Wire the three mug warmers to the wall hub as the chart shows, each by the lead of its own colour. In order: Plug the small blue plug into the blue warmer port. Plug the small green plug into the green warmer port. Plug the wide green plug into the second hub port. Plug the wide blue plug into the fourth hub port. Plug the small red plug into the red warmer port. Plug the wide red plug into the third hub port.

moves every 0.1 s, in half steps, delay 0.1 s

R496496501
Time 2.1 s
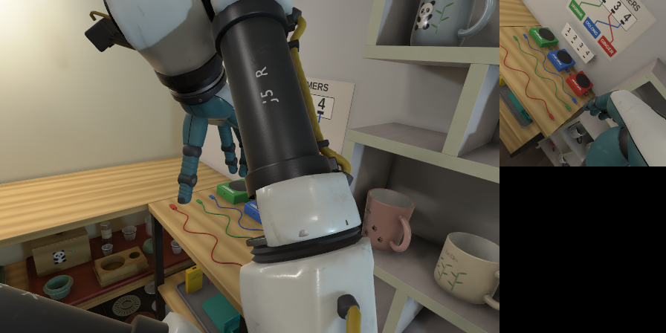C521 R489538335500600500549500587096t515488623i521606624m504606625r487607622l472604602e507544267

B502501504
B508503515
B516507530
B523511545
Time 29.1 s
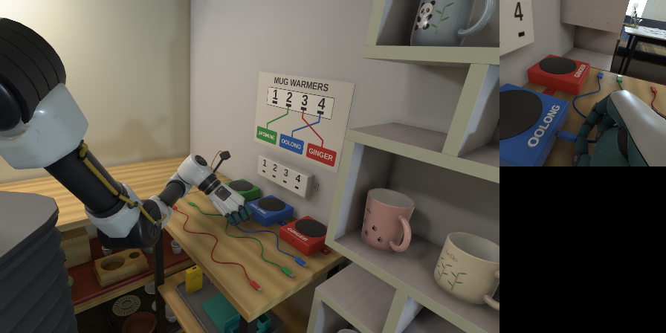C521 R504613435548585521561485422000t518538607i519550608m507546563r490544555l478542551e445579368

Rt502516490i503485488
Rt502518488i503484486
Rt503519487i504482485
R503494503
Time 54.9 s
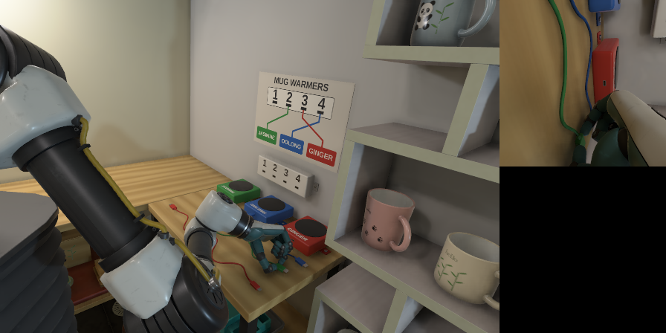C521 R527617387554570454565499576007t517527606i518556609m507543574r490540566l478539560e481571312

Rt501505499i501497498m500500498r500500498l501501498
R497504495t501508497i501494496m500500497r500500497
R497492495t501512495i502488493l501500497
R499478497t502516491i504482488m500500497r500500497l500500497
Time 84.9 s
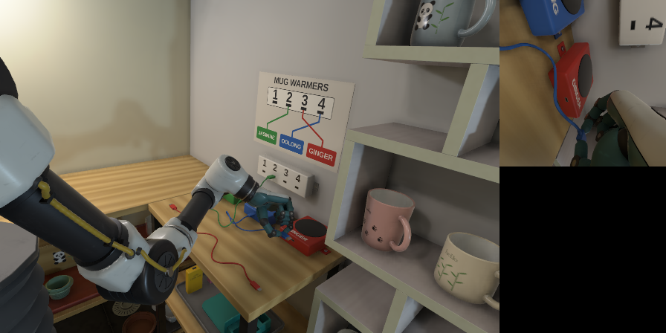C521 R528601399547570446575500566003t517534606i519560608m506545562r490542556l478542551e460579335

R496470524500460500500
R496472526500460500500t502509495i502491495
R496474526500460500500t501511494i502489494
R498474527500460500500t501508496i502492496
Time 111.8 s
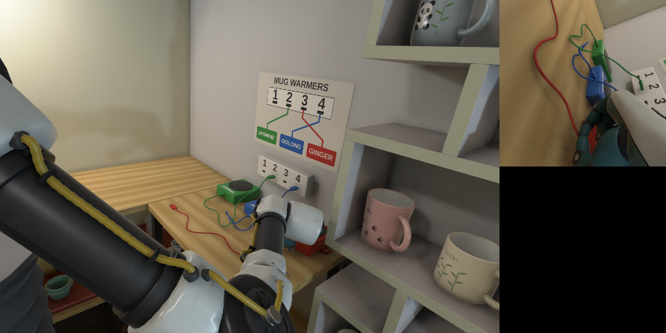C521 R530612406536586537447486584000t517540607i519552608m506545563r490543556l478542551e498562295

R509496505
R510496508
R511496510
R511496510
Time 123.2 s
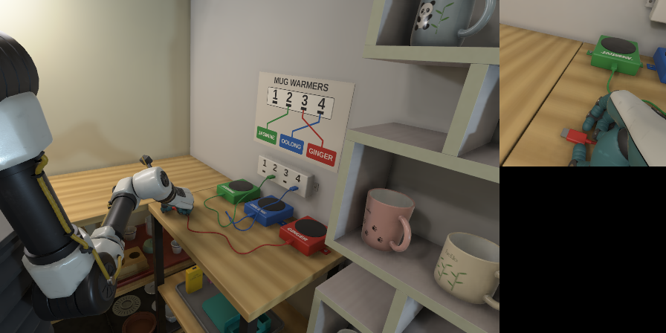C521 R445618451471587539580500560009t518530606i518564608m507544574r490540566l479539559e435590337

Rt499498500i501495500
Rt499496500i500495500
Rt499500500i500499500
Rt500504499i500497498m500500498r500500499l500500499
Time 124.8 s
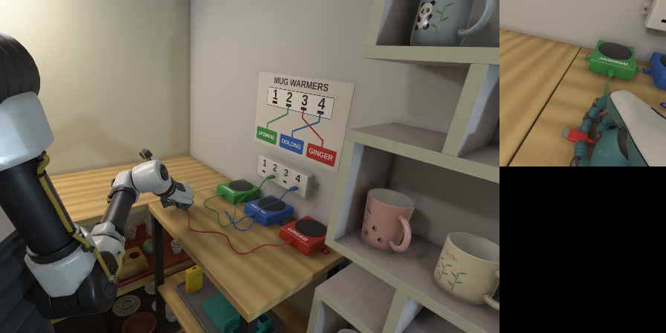C521 R446612451471587540581500559003t517533606i520559608m507544564r490541557l479541552e435590338

R541434484500532500500t501509495r500501499l500501499
R550440483500538500500t501511494i502488493
R552438483501538498500t501513493i503486492r500502499
R552440483501538498500t501515492i503485491
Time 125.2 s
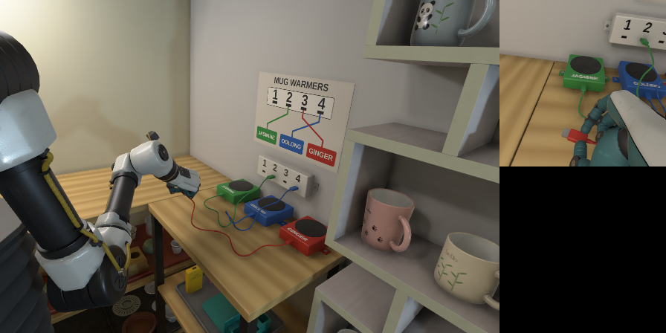C521 R454599448480587545591500540004t518533607i518559608m507545563r490542556l478542551e438589341

R552440483501540498500t502517490i504483489
R552440483500540500500t502518489i504482488
R554440484500540500500
R554446484500538500500
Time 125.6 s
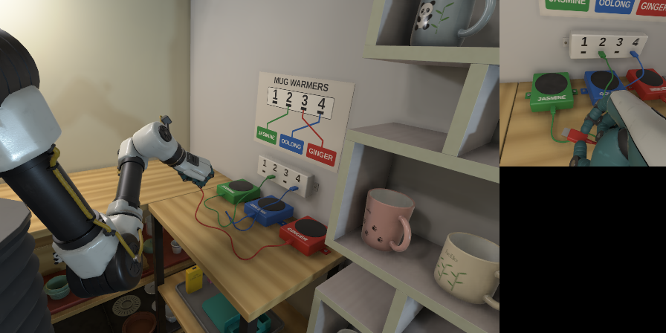C521 R464589445492587549598500517004t518533607i518559608m507545563r490543556l478542551e442586346

R555456487501538498500
R557466487501538498500t501517490i504483489
R560476490501540498500t501514492i503486491
R561486493500540500500t500510495i502489494r500500499
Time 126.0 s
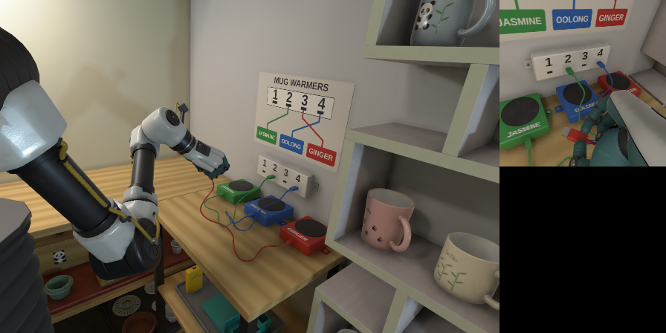C521 R478580442507587550599499487004t519533607i518559608m507545562r490543556l478542551e448582353

R561492493500538500500t500508496i502490495
R563494493502538501500
R563496493501538498500
R563494493501540498500
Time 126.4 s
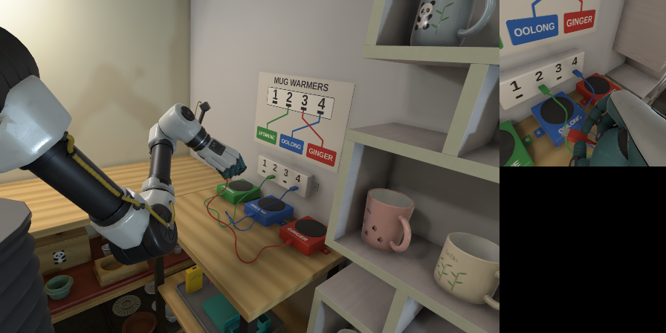C521 R492579441520586547592500461004t519533607i518559609m507545562r490543555l478542551e455578358

R563494493500540500500
R563494493500538500500
R563494495501538498500
R563496495503538499500
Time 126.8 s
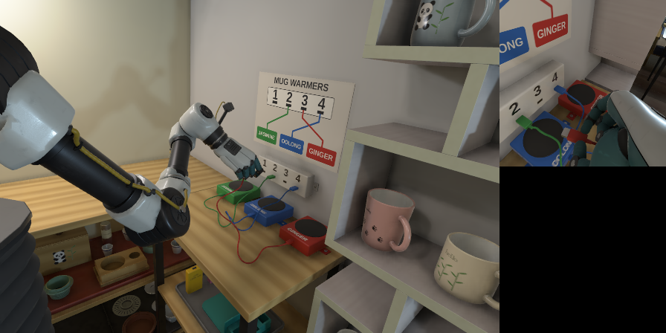C521 R506579440532586539578500437004t519533607i518559609m507545562r490543555l478542551e459572364

R561500499502534501500
R554514507500524500500
R545528517500514500500
R537534521t500510495i502490494
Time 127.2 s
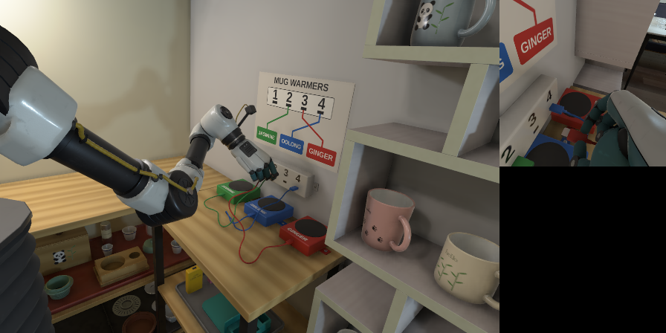C521 R518581441539586532563500422004t519533607i518559609m507545562r490543555l478542551e461565371

R531532521t500511494i502488493
R523524518t501513493i503486492
R518514514t501515492i503485490
R510504509501500498500t501517491i504483489
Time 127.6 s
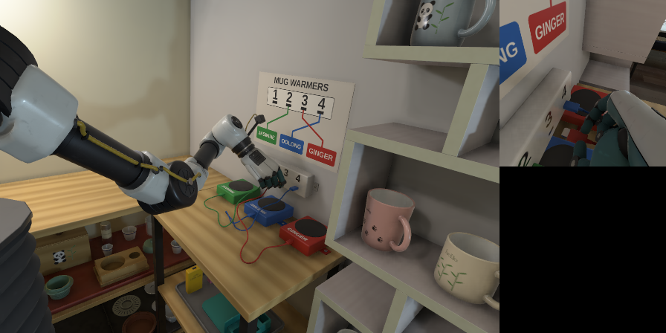C521 R525588445540586531562500421004t518533607i518559609m507545562r490543555l478542551e460562376

Rt501513493i503487492
Rt500508495i501490494
hold
hold
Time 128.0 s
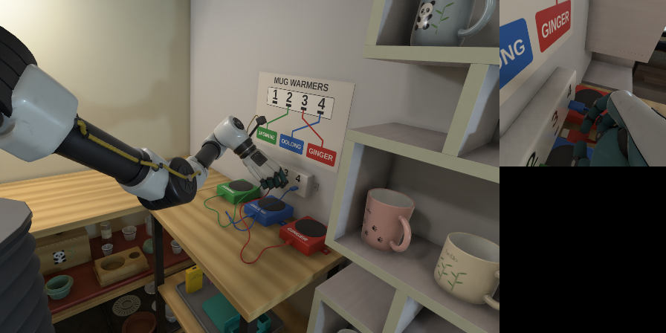C521 R526589446540586531562500421004t518533607i519559609m507545562r490543555l478542551e460561378

Rt500508496
hold
R502496501502496501500
R505496504503494499500
R507494504
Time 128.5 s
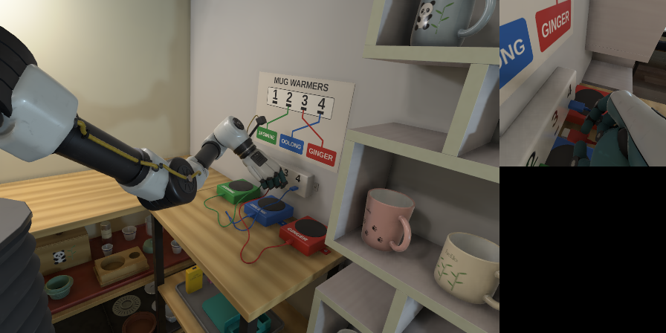C521 R526589446540586532562500422004t518533607i518559609m507545562r490543555l478542551e460561378

R508494503501498498500
R506494502500498500500
R502496501
R500496500
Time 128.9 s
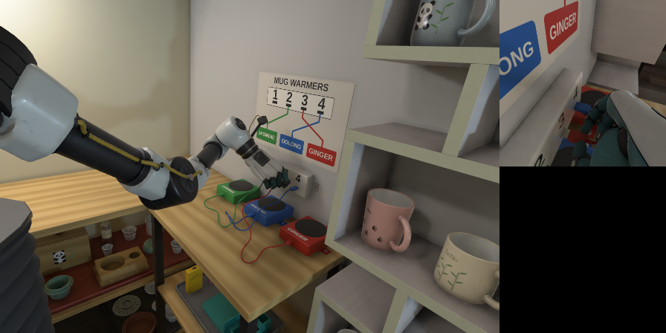C521 R528589448540585534564500423004t518533607i518559609m507545562r490543555l478542551e460560378

R502496501
R502496501t501509495
R504496501t501511494i503488492
Rt501513493i503486491
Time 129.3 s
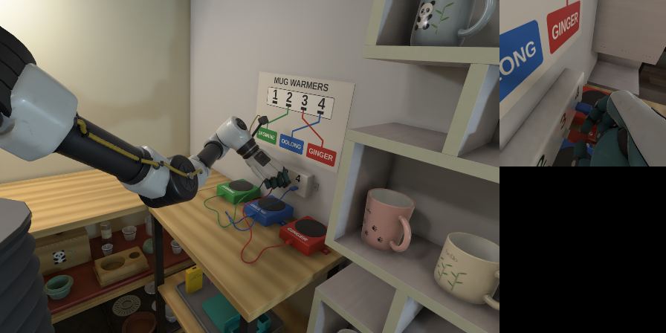C521 R528589448540586533564500423004t518533607i518559609m507545562r490543555l478542551e460560379

Rt502515492i503484490
Rt502516491i501483489
Rt503518490i502481487
Rt504518490i503481487
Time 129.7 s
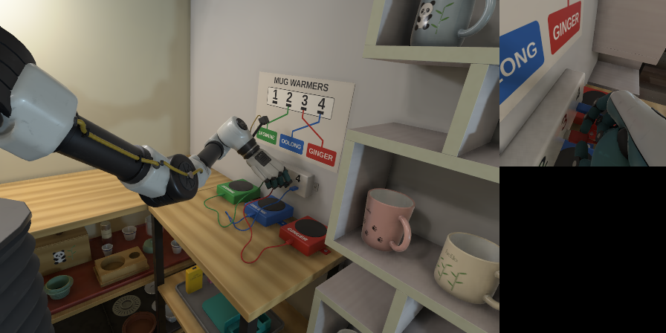C521 R528589448540586533564500423003t516533606i519559609m507545562r490543555l478542551e460559379

R500496500503496499500
R503496499504488495500
R504498499507484492500
R504498499511490487500
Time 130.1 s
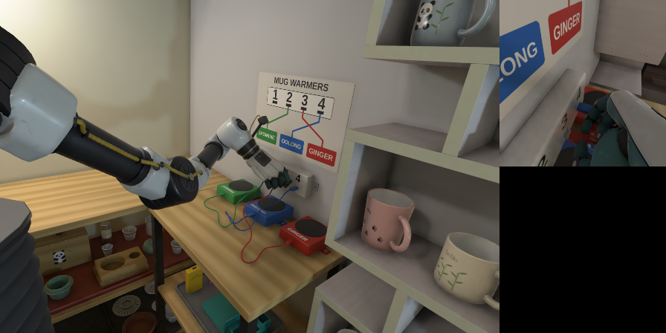C521 R528589448540585535566500425004t517533607i519559609m507545562r490543555l478542551e461561377

R501498503513502487500
R500498506510512489500
R499498508506518496500
R499494510501520503500
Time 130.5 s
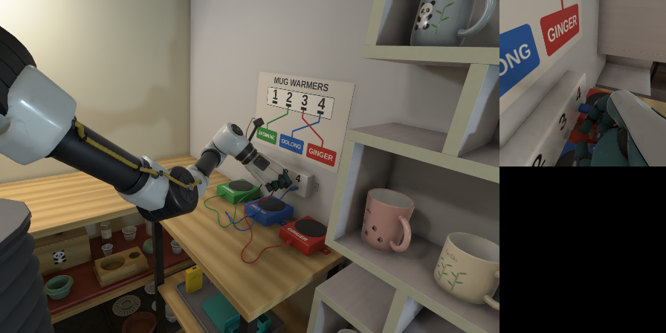C521 R529589448546579541567500426003t516533607i519559609m507545562r490543555l478542551e461564374

R501492511496518507500
R501490509492510512500
R504490506492498512500
R507490504492486510500
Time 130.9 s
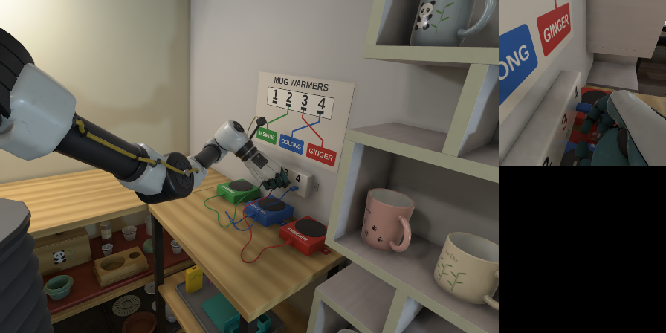C521 R529589449548581534558500419003t516533606i519559609m507545562r490543555l478542551e458558381

R509492503496482505500
R509494503500482500500
R507496504504486495500
R507498504507492492500
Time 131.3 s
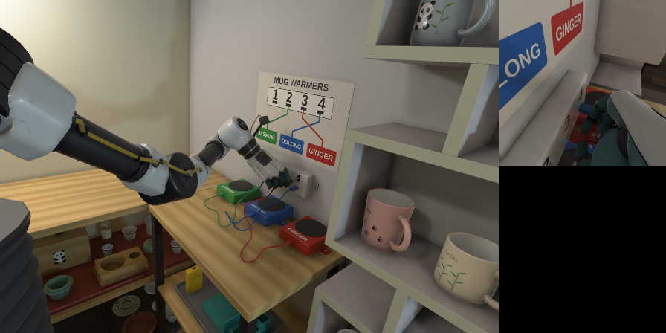C521 R529588449540585534565500424004t516533607i518559609m507545562r490543555l478542551e460559379

R504498506509500490500
R502498507509508492500
R502498507506514496500
R501496509500516500500
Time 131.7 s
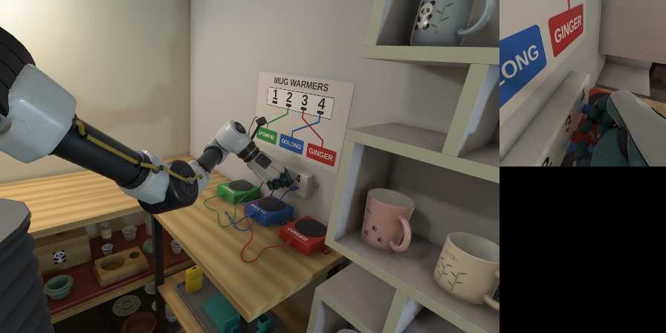C521 R530589449543581539567500426004t516533607i518559609m507545562r490543555l478542551e461561376

R501494509496512505500t505518490
R502494507495506509500
R504494506492498510500
R505494504493490508500
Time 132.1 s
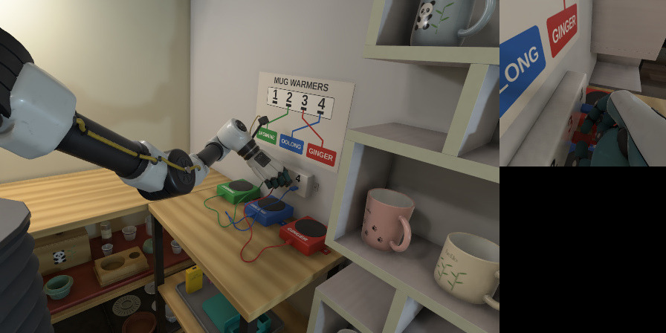C521 R530589450545582534560500420003t517533606i519559609m507545562r490543555l478542551e459557382

R506494502496490505500
R504496501499494502500
hold
hold
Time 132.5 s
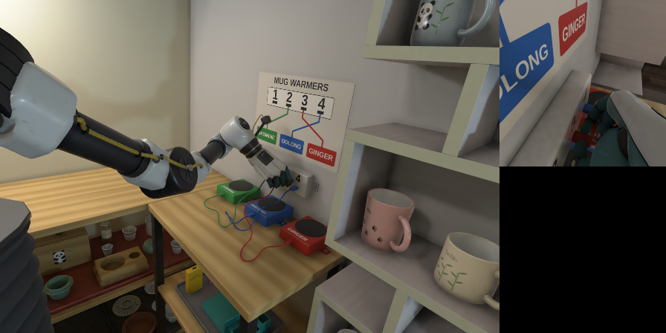C521 R530589450540585533564500423004t518533607i519559608m507545562r490543555l478542551e460556382

Rt502510496i502490495
R500496500t499500500i500499500
R499496497t500498500i500502500
R497496497t500495501i499504500
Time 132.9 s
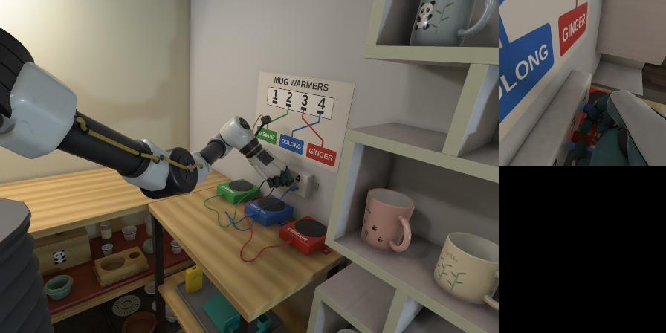C521 R530589450540585534564500423004t518533607i519559609m507545562r490543555l478542551e460557382

Rt500493500i499509499m500499503r500499502l500499501
R495496496t500492501m500499507r500498506l501497503
R495496496t499492501i499504499m500499509r500499504l500499504
Rt499493500r500498504l500499503
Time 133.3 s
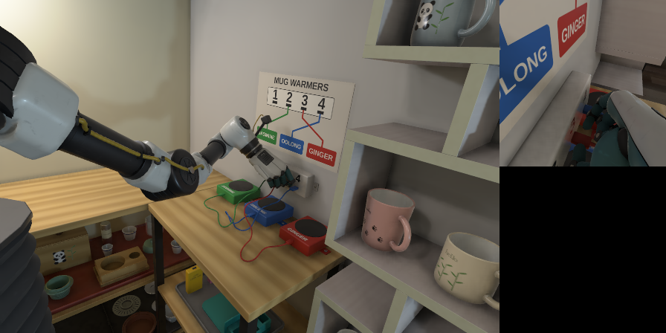C521 R530588450540585534564501423012t518527607i518566607m507544567r490541559l478540553e460557381

Rm500500505r500499505l500499506
hold
Rt499499499r500500504
Rt499500499i500500501
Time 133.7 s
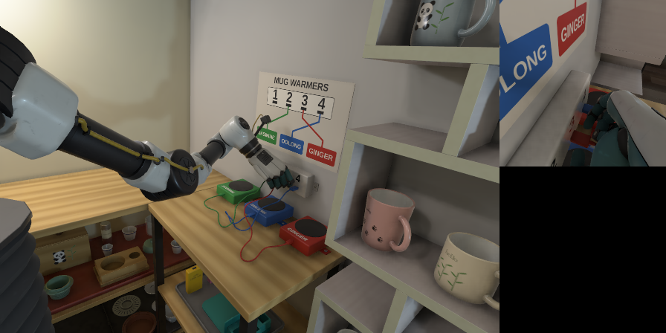C521 R530588450540585534564501423017t518523606i517567607m507544573r490540564l478539559e460557381

R494488494t499501499
R487472489r500500501
R477454480501496498500t499502501
R464446467504490495500t500504501m499500501
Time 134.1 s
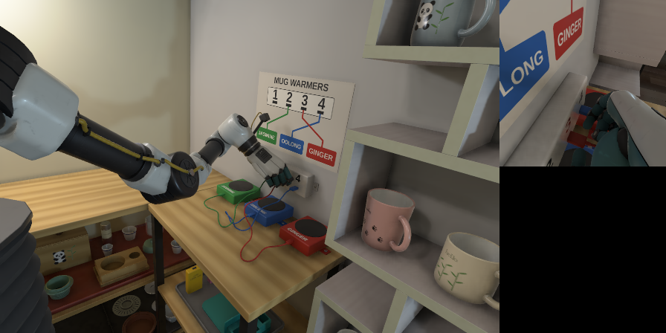C521 R528585449540585534564500424016t517524605i517567608m507544574r490540566l478539559e460558380

R453446457507486492500
R445448450510480489500i500500499
R440450446511476485500
R433452442512472483500
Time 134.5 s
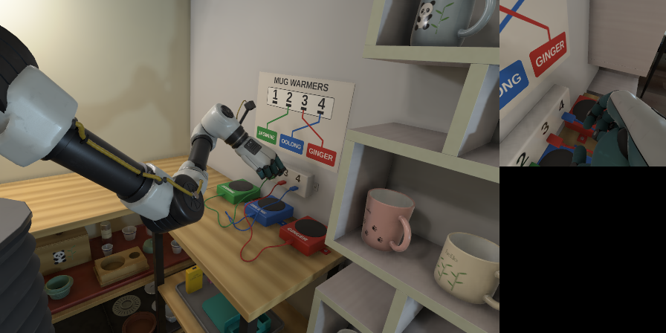C521 R519575441541581543573500431013t517527606i517567608m506543574r490540566l478539559e465566367

R428448438514470484500
R431450440514472484500
R438454446513474485500
R452466461509480490500
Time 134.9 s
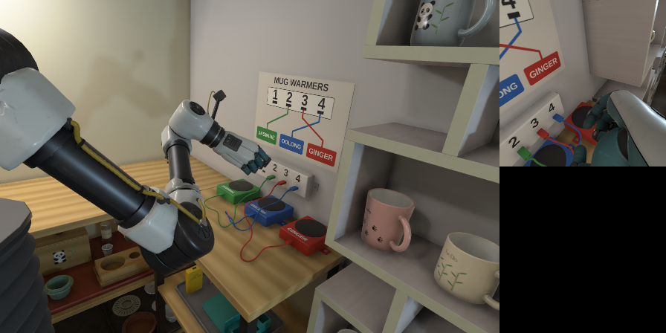C521 R506566429540571558584496446012t517528606i517567607m506544574r490540566l478539559e472571348

R466474474506486494500
R480484485504492495500
hold
hold
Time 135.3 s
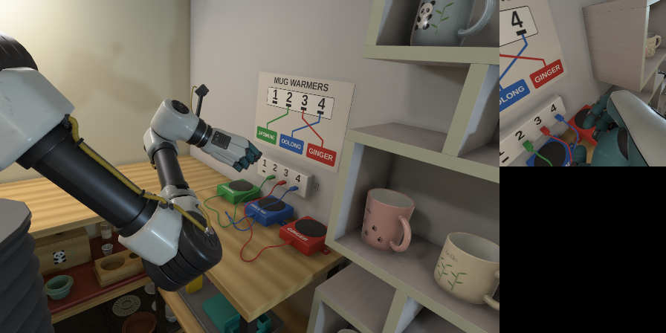C521 R500561425538567564589494454012t517528606i517567607m506544574r490540566l478539559e476570339

hold
hold
hold
hold
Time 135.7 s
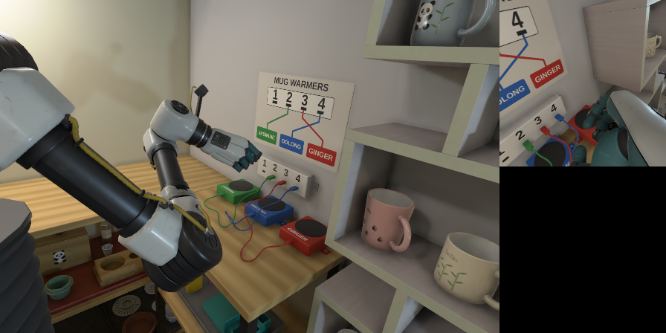C521 R500561425538567564589494454012t517528606i517567607m506544574r490540566l478539559e476570339

hold
hold
hold
hold
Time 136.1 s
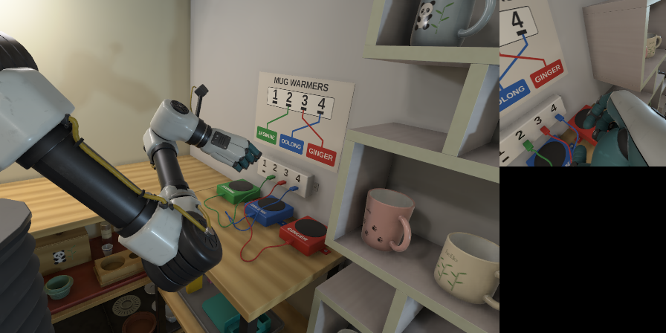C521 R500561425538567564589494454012t517528606i517567607m506544574r490540566l478539559e476570339

done
